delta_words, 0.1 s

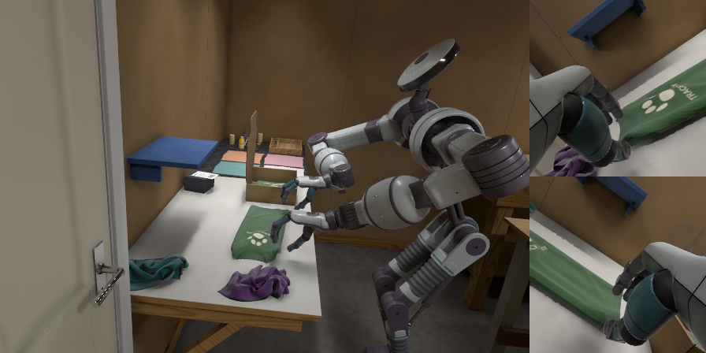R 158 605 1479, -50 86 2, -86 -50 2, 43, tips 21 24 153, 30 88 154, 5 88 155. L 110 604 1128, -50 86 5, 86 51 -11, 40, tips 21 -28 153, 30 -88 155, 6 -88 155. Base. Camera 1509, 2 32 95, 100 -7 0

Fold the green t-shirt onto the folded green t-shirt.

R left 1 up 17 tipaway 1 ccw 5 tipright 3 close 3t500503500i500500500m500500500 L left 2 up 16 away 2 tipnear 1 cw 5 tipright 3 open 1t500500500i500500500m500500500 B500500500
